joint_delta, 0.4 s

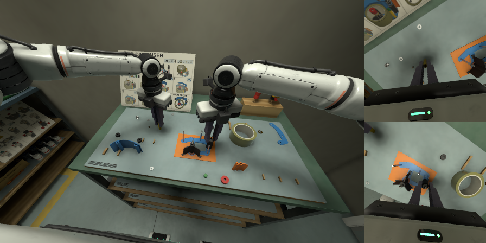R joints 92 23 -89 95 92 -92 54, 452 -63 80, 0 -1 -100, 33 -94 1, 22. L joints 105 30 -113 84 105 -77 29, 525 168 57, 0 1 -100, -36 -93 -1, 12. Torso joints 343. Base. Head 8 45. Camera 150 11 464, 70 9 -71, 13 -99 0

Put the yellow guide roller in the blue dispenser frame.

R522518520495522472480501 L506500504500504492500496 B500500500
